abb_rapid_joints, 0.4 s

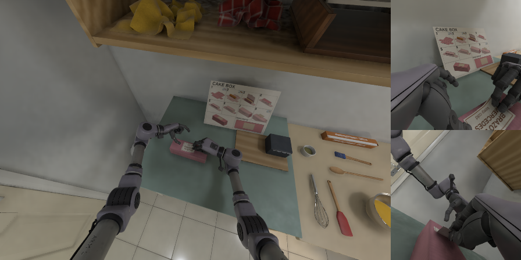R joints 18 -3 55 -86 66 75, 550 2 93, 28 73 -62, 28 55 78, 0, tips 15 40 124, 21 49 125, 5 52 125, -12 43 56, -28 40 51. L joints 36 6 47 -117 70 140, 619 71 111, -21 -58 -79, -84 52 -16, 52, tips 15 -1 124, 25 -92 125, 5 -44 74, -11 -40 66, -27 -37 60. Torso joints 567. Base. Head 0 57. Camera 230 0 786, 54 0 -84, 0 -100 0
T_ROB_R: MoveAbsJ [18.1,-2.6,54.8,-86.2,66.1,74.7], vmax, fine, tool0;
T_ROB_R: g_MoveTo 0.0;
T_ROB_R: Set_thumb [14.6,39.6,124.4];
T_ROB_R: Set_index [20.6,49.2,125.1];
T_ROB_R: Set_middle [5.0,51.6,124.6];
T_ROB_R: Set_ring [-11.8,43.3,55.9];
T_ROB_R: Set_little [-27.7,39.8,50.7];
T_ROB_L: MoveAbsJ [36.4,5.7,46.9,-117.1,69.7,139.8], vmax, fine, tool0;
T_ROB_L: g_MoveTo 51.6;
T_ROB_L: Set_thumb [14.5,-1.1,123.9];
T_ROB_L: Set_index [24.6,-91.9,125.4];
T_ROB_L: Set_middle [5.0,-43.6,74.2];
T_ROB_L: Set_ring [-11.3,-39.9,65.9];
T_ROB_L: Set_little [-27.0,-37.5,59.6];
Set_torso [566.7];
Set_base [0.0,0.0,0.0];
Set_head [-0.1,57.3];

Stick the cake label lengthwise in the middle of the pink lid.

T_ROB_R: MoveAbsJ [18.2,-2.6,54.5,-86.1,66.1,74.4], vmax, fine, tool0;
T_ROB_R: Set_thumb [17.1,55.5,118.4];
T_ROB_R: Set_index [20.6,45.2,123.1];
T_ROB_R: Set_middle [5.0,47.4,122.5];
T_ROB_R: Set_ring [-11.7,43.3,56.0];
T_ROB_R: Set_little [-27.7,39.9,50.6];
T_ROB_L: MoveAbsJ [34.3,3.3,47.6,-118.7,67.1,139.6], vmax, fine, tool0;
T_ROB_L: g_MoveTo 51.3;
T_ROB_L: Set_thumb [14.7,-1.2,123.8];
T_ROB_L: Set_index [24.4,-92.1,125.4];
T_ROB_L: Set_middle [5.0,-43.6,74.3];
T_ROB_L: Set_ring [-11.4,-39.9,66.0];
T_ROB_L: Set_little [-27.1,-37.5,59.7];
Set_base [-0.1,0.0,0.0];
